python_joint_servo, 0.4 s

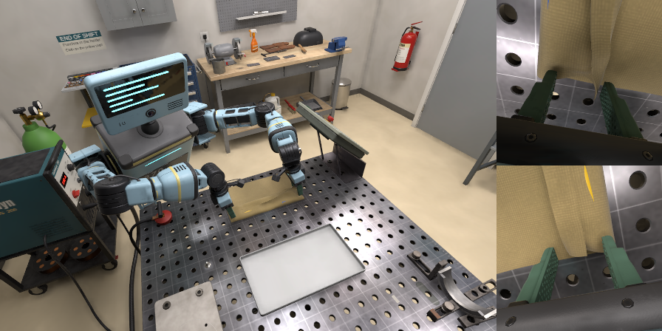R joints 140 4 -106 89 -75 65 16, 495 83 34, 9 18 -98, 91 -41 1, 50. L joints 131 47 -100 83 85 -90 -79, 611 364 33, 9 19 -98, -91 42 0, 50. Torso joints 329. Base. Camera 1079 -277 807, -60 49 -63, 68 73 -8
right.servo_j([2.436, 0.067, -1.850, 1.552, -1.318, 1.137, 0.276])
right.gripper.move(0.050)
left.servo_j([2.294, 0.823, -1.742, 1.442, 1.478, -1.566, -1.387])
left.gripper.move(0.050)
torso.move(0.329)
base.move(0.000, 0.000, 0.000)

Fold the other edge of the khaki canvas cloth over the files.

right.servo_j([2.446, 0.044, -1.851, 1.620, -1.341, 1.115, 0.369])
right.gripper.move(0.046)
left.servo_j([2.292, 0.909, -1.739, 1.565, 1.462, -1.571, -1.349])
left.gripper.move(0.046)
